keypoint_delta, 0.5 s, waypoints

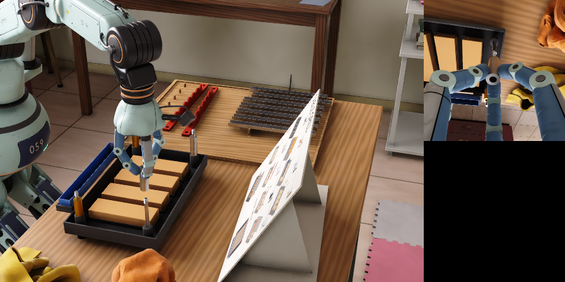R -136 610 994, 0 100 0, -63 0 -78, 11, tips 0 -15 146, 12 6 146, -11 6 146. Base. Camera 1585, 0 48 87, 100 1 0

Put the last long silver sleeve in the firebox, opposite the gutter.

R497528497499499496513500513t500513493i488490492m511490492
